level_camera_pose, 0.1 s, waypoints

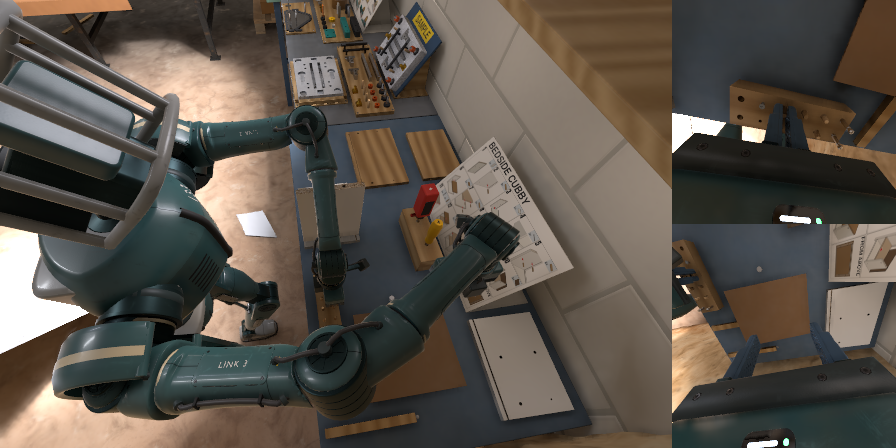R 240 618 227, 0 100 -4, 98 1 20, 70. L -5 836 293, 0 100 0, 16 0 -99, 6. Base. Camera 1712, 1 85 53, 100 -1 0
R560655307500600496598501520070 L499709323500600500516500401006 B500500500

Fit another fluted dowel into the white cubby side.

R560655307500600495598501520070 L499697323500600500516500401000
